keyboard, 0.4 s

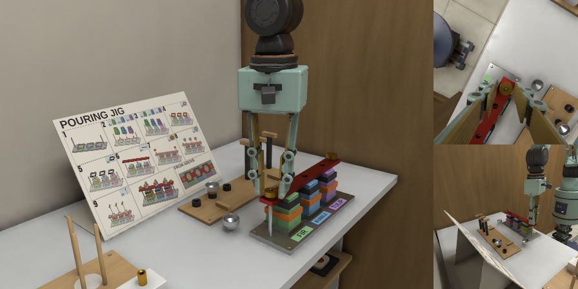R 104 317 658, 0 100 0, -92 0 39, 37. Camera 456, -1 32 95, 100 3 0

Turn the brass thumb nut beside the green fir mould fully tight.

> f3 w1 x21
